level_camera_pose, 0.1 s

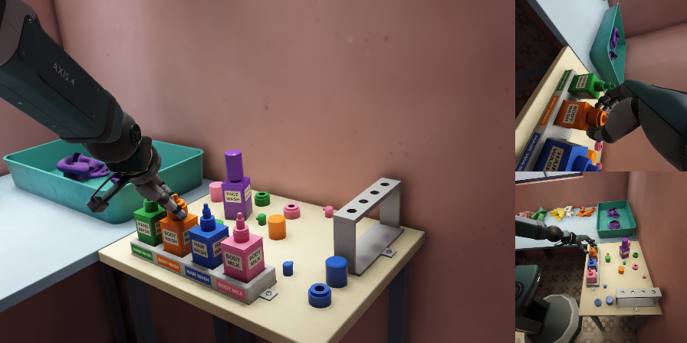R -175 355 781, 49 84 24, -44 0 90, 37, tips 15 21 124, 24 73 126, 6 73 125. Base. Camera 1269, -3 35 93, 100 7 0
R456589445549584524456500590037t500500500i500500500m500500500 B500500500

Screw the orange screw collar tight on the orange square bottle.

R456589445547585523457500590027t500505500i500493499m500495500
